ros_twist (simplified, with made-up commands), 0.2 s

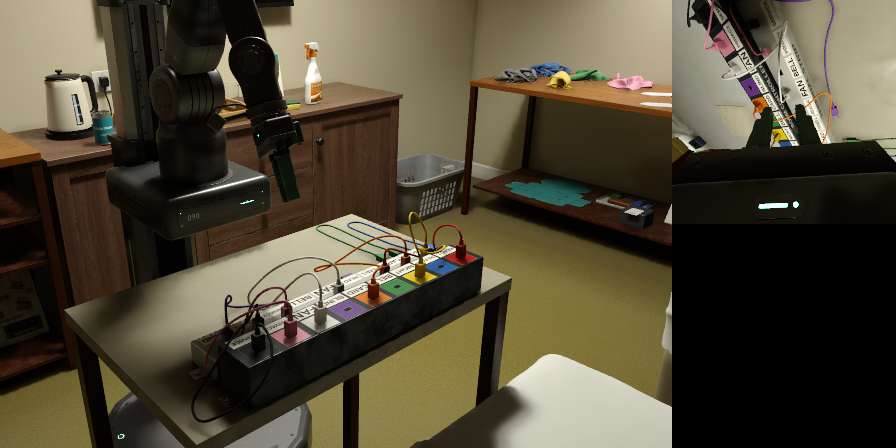R 449 -35 212, 42 -2 -91, -85 35 -40, 28. Base. Camera 1253 -632 566, -70 61 -38, 66 75 0

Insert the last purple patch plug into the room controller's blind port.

twist: {linear: {x: -0.094, y: 0.151, z: -0.003}, angular: {x: 0.97, y: -0.33, z: 0.32}}
gripper: {position: 0.028}
cmd_vel: {linear: {x: 0.000, y: 0.000}, angular: {z: 0.00}}
